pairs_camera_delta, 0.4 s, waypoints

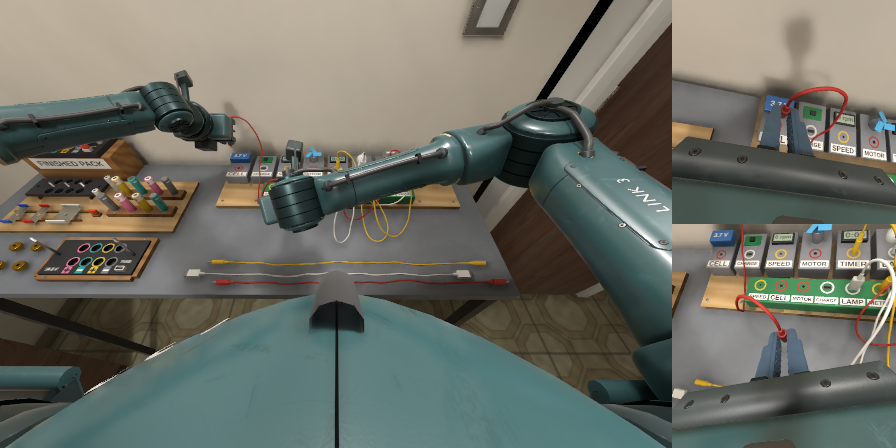R -91 -42 509, -20 -8 98, 95 -25 18, 10. L -277 -215 603, 2 -11 99, 100 2 -1, 10. Base. Head 0 52. Camera 478, 0 -62 -79

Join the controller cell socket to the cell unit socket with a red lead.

R: position x=-5 y=+0 z=+1 rotation rx=+1.1 ry=-0.4 rz=+1.5 grip=-10 | L: position x=+1 y=+31 z=+41 rotation rx=+0.3 ry=+0.1 rz=+0.0 grip=-10 | base forward=+0 left=+0 turn_left=+0.0
